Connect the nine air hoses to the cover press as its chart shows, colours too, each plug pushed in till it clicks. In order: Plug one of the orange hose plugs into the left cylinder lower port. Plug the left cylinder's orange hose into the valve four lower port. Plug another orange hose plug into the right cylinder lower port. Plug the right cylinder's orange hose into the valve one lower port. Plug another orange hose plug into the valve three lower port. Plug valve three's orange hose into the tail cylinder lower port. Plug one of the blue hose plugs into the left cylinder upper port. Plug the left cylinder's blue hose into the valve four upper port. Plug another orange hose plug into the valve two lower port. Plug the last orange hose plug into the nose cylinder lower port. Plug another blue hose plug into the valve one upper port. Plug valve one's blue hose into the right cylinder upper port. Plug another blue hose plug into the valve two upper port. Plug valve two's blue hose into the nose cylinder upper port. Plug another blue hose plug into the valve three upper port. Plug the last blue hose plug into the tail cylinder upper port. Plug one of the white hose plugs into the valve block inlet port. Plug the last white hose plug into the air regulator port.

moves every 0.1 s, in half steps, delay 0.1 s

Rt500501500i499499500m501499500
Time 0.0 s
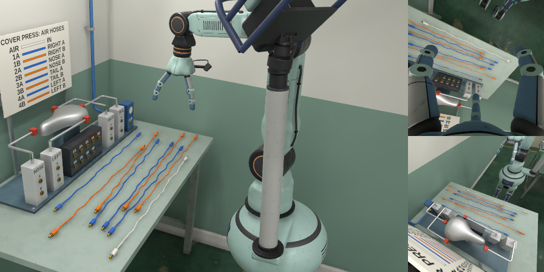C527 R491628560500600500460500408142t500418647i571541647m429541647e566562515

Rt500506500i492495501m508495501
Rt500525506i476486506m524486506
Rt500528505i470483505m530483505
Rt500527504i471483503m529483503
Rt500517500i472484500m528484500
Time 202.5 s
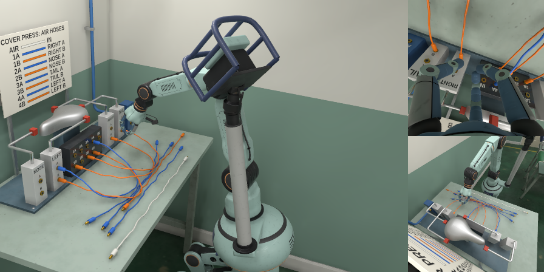C527 R434702639461588526446501416018t500466647i508504647m492504647e530618582

R553504561499534496500
R553506561499536496500
R553508561501536496500
R553508561501536496500
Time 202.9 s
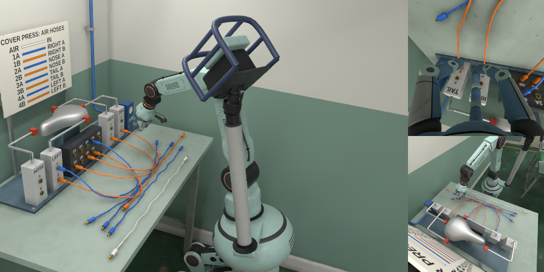C527 R446703652471589534426501433018t500466647i508504647m492504647e531618583

R552510563499536496500
R550510563498536498500
R550512563498536498500
R550514563498534498500
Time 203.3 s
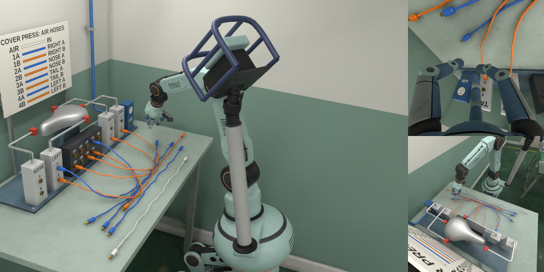C527 R458706667483590539411502455018t500466647i508504647m492504647e529619586

R550516563499534496500
R549518563499536496500
R549522561498536498500
R549522563498536498500
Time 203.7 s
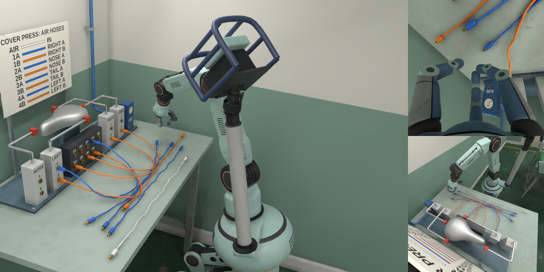C527 R469710681495591540402504481018t500466647i508504647m492504647e525621592

R549524561498536498500
R549530561498536498500
R547534558498534500500
R544536556498534500500
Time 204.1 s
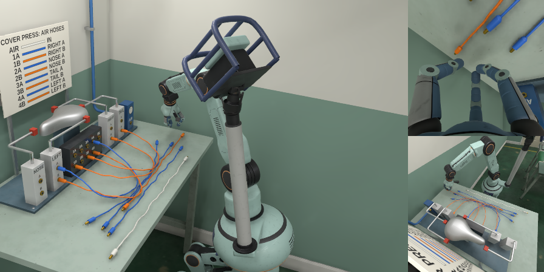C527 R480716694507592538400505508018t500466647i508504647m492504647e521626602

R539534547498528498500
R530532537500520498500
R520524524
R514516514
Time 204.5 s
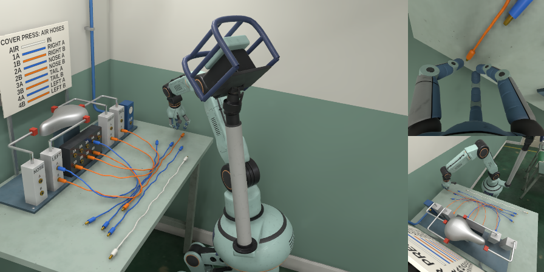C527 R488723704515593535404506526018t500466647i508504647m492504647e519631611

R507506505500500500500
hold
R498500500
hold
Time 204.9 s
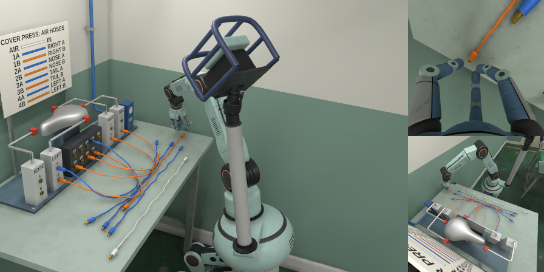C527 R490724705515593535404506526018t500466647i508504647m492504647e519632613

hold
hold
R501516504
R501534508500502502500
R501544508
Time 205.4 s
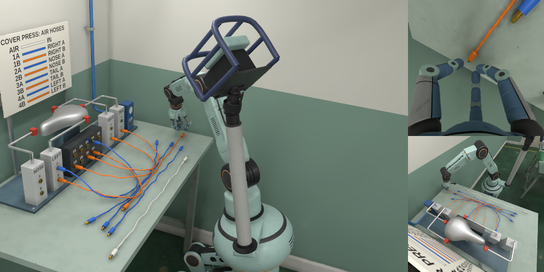C527 R489726705515593535404506526018t500466647i508504647m492504647e518633614

R499546504
R500538500
R500524500
hold
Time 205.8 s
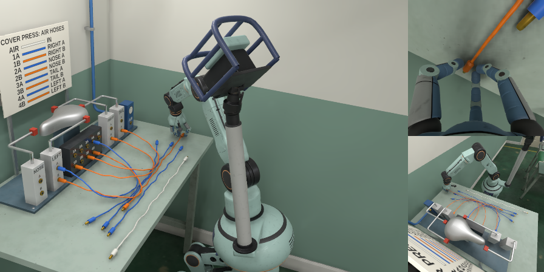C527 R489735707514593534404505527018t500466647i507504647m492504647e516636617

Ri503501502
Ri505502503
R502506500i507504504
Ri509505506
Ri512506507
Ri514507507
Ri516508507
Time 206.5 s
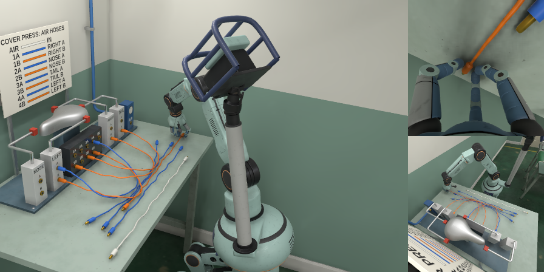C527 R489735706514593535404505527017t500466647i505503646m491504647e516636617

Rt500505500i499499500m505498499
hold
Rt500505500
Rt500505500i500500501
Rt500505500
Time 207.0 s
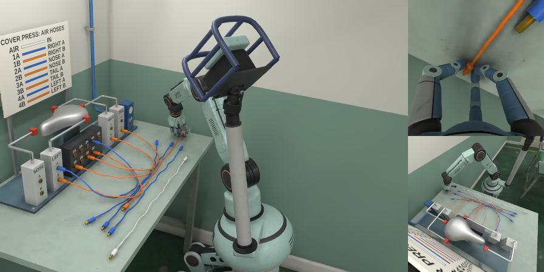C527 R489736706514593535404505527013t500470647i503502645m491503648e516636617

Rt500505500
Rt500503500i502501501
Rt500510496i490494493m516493490
Rt500520491i478487482m528486479
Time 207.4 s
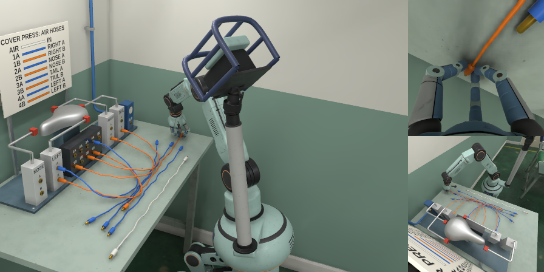C527 R489736706514593535404505527010t500474647i503502646m491503648e516636617

R500506502t500527486i470483472m535482468
hold
hold
R500490500
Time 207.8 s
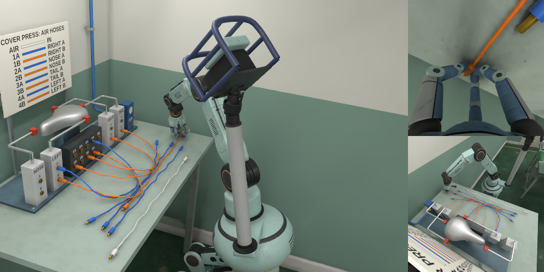C527 R489736707515593535404505527006t500476645i503501645m493501647e516636617

R498474500
R491454492502492500500t500522489i474485476m532485473
R483442483502484500500t500517492i479488483m526488480
R471432465500476500500
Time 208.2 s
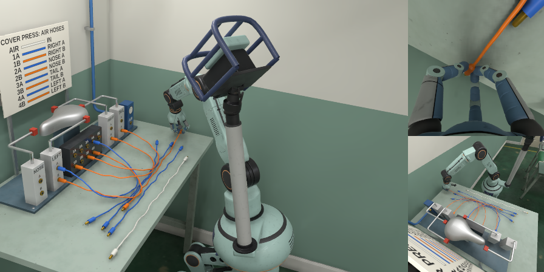C527 R488729705513592536403505523006t500477645i503501645m493501647e517634615

R459426451500472500500
R451432439500470502500
R447442430500470502500
R445450426500470500500t500519491i477488481m528487478
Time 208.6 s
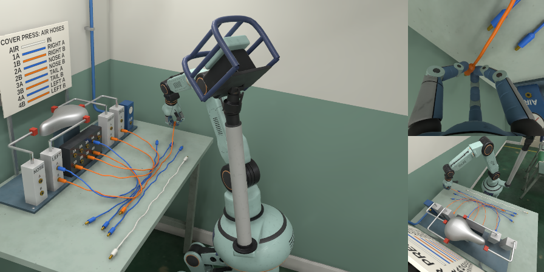C527 R479714694504592538400504502006t500476645i503501645m493501647e521627604

R444456422500470500500t500517492i479488483m526488480
R442464420500470502500t500519492i477488482m528487479
R443470418500470502500
R442474420500470502500
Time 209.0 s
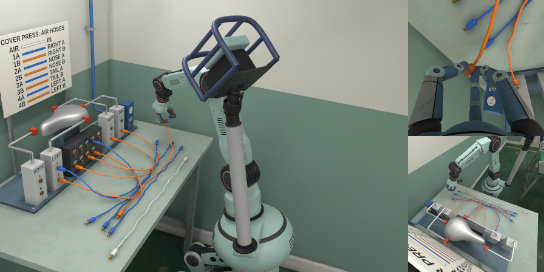C527 R466705676495592539402504479006t500476646i503501645m493501647e525621592

R441478417500470502500t500517492i478488483m527487480
R439482417498470502500t500520490i476486479m529486476
R441486417498468502500t500518491i477487481m528487478
R441490415500468502500t500521489i474486477m530485474
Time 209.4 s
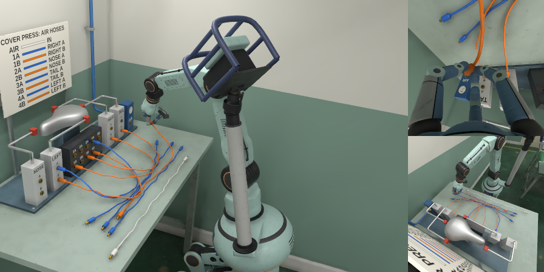C527 R453700658486592537410503457006t500477646i503501645m493501647e529619585

R441494415500470502500t500523488i472484474m533484471
R439498415498470502500t500524487i471483472m534483469
R439502417498470502500
R438506419500470502500t500524487
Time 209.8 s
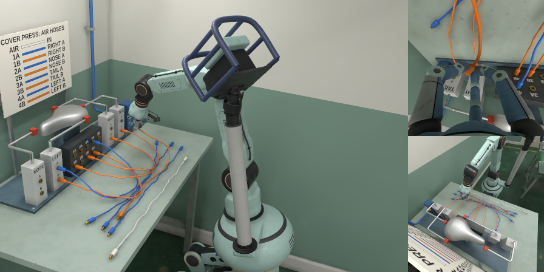C527 R440699639477592532422502438006t500477645i503501645m493501647e530618582

R439510417500470502500
R439516417498470502500
R438522419498470502500
R440528423498468502500
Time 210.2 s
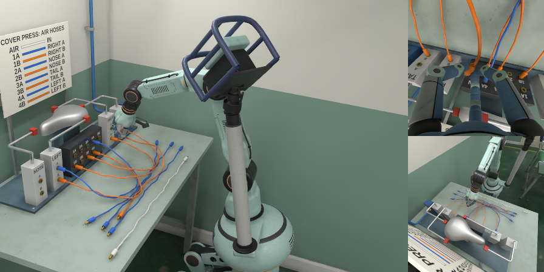C527 R426702620469592526438502422006t500477645i503501645m493501647e527619582

R441534426498470502500
R441546429498470502500
R442554434500470502500
R448562447500476502500
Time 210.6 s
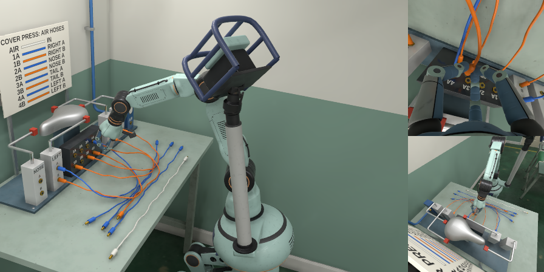C527 R413710603464592518458501409006t500477645i503501645m493501647e518622581

R458564459498484502500
R470556473498492502500
R480544487
R489530494t500522489i473485476m532484473
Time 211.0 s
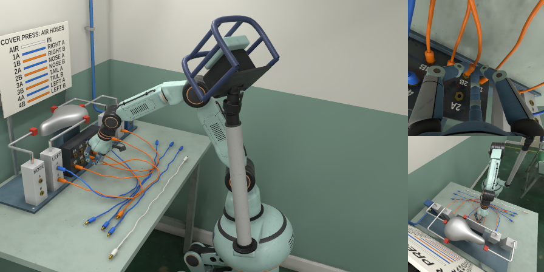C527 R405723595462591513467500406006t500477645i503501645m493501647e508628581

R494518497t500516492i479488483m526487480
hold
R500502500
hold
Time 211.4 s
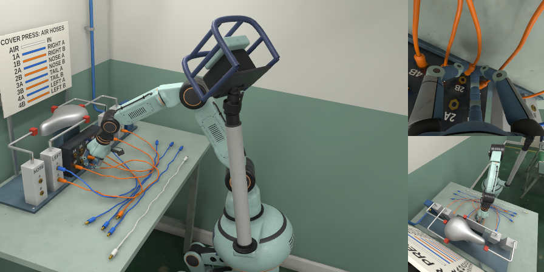C527 R403726594461591513467500406006t500476645i503501645m493501647e505630581

hold
hold
R495490503500498498500
R493482505499494496500
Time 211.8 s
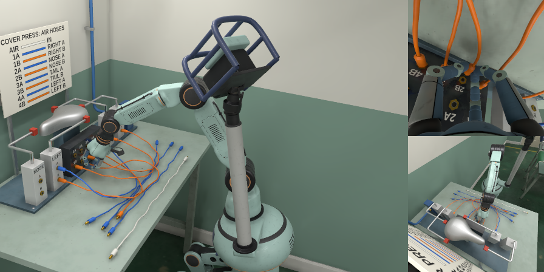C527 R403726594462591513467500406007t500476645i503501645m493501647e505630581

R491488505499496496500
R489496504
R489500504
R489500504
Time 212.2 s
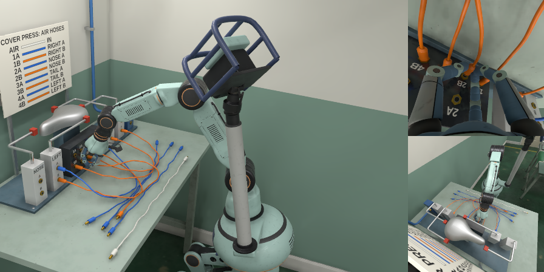C527 R401724595464592512469500405007t500476645i503501645m493501647e504631581

R489502502
R489502502
R487502504t500519491i477487481m528487478
R485502506t500521490i474486478m530485475
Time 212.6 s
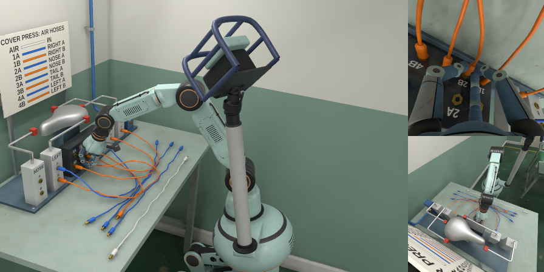C527 R399724596464592512469500405007t500476645i503501645m493501647e502632582

R483502507t500524488i471485474m532484471
R485502506t500525487i470484472m533483469
R485502506
R487502504
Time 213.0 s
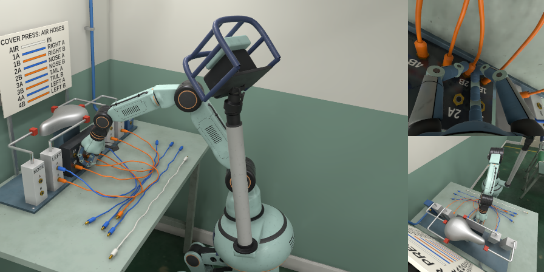C527 R398725596464593512469500405006t500477645i504501645m495501646e500633582

R491502503
R494502501
hold
hold
Rt500488500i503503501m498503500
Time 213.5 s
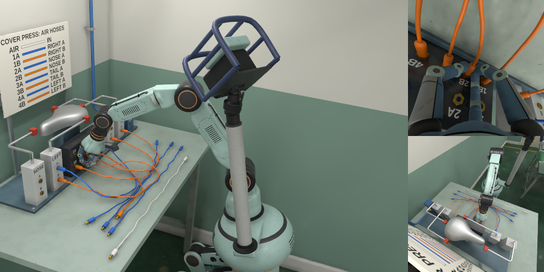C527 R398724596464592512469500405006t500477645i504501645m495501646e500633582

Rt500485499
R493502503
Rt500491500i501502501m499502500
Rt500502501m498502500
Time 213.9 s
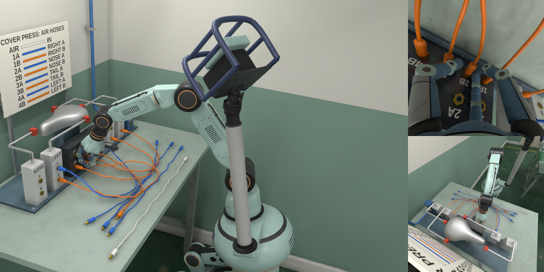C527 R397724597463592512469500405019t500463644i508503646m494504646e500633582

Rt500506501
Rt500507501m496502501
hold
Rm494501502
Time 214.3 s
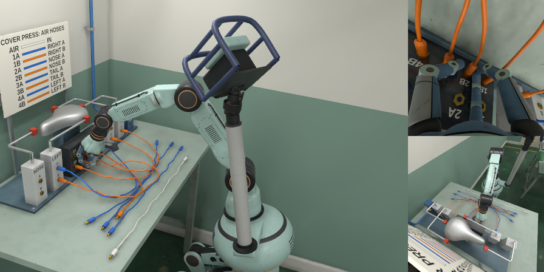C527 R397725597463592512470500405017t500468646i508504647m494504646e501633582

hold
Rm494500503
Rm494499503
R498500500t500503501i496498500m504497500
R507500497500496502500i496498500
R515500496501490506500t500503501
R525500496503486509500t500505500
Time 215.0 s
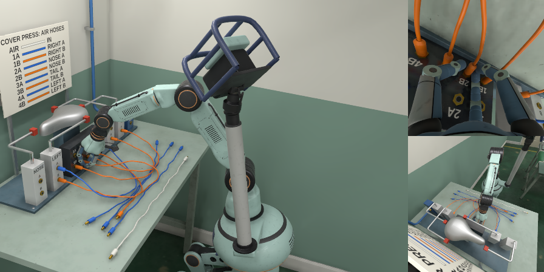C527 R398725596462592512471500404013t500471646i506503647m493503648e501632582

R527498496502482511500t500505500
R520500499502482512500t500506500
R512500502502484511500t500505500
R506500501501490506500t500505500m504499498
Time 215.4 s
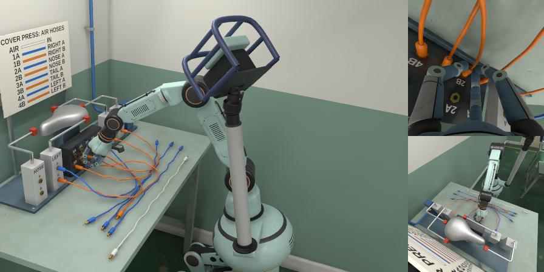C527 R402724596453588508483500401009t500477647i506502648m493503649e508628582

Rt500505500
Rt500505500
R498500500
Rt500506497i489495494m512494494
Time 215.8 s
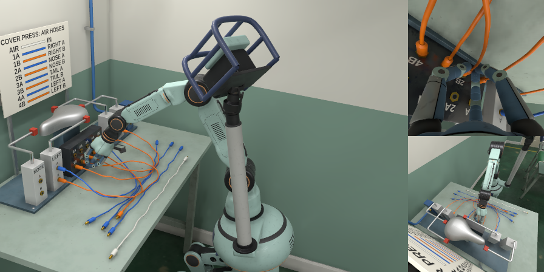C527 R403724596450587506487500401006t500482647i506502648m493503648e509627582

R498500502t500506497
R496500501
R493500503
R487502504
